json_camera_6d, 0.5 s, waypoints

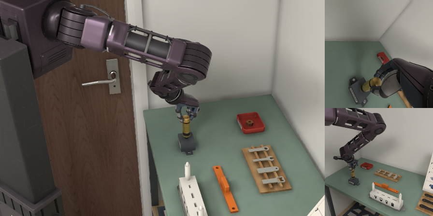R 81 32 1813, 3 82 57, 85 -32 41, 18, tips 13 22 104, 20 53 106, 5 53 105, -8 36 47, -18 36 42. Base. Camera 2041, -4 -82 -57
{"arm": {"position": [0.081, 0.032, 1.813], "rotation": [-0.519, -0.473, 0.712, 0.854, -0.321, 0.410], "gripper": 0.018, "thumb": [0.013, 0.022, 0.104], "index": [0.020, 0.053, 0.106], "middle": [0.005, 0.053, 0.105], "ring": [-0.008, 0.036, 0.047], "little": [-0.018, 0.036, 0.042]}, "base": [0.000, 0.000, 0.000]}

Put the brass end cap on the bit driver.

{"arm": {"position": [0.081, 0.033, 1.813], "rotation": [0.150, -0.569, 0.809, 0.988, 0.056, -0.143], "gripper": 0.004, "thumb": [0.016, 0.037, 0.100], "index": [0.019, 0.045, 0.103], "middle": [0.005, 0.047, 0.102], "ring": [-0.009, 0.036, 0.047], "little": [-0.018, 0.036, 0.042]}, "base": [0.000, 0.000, 0.000]}
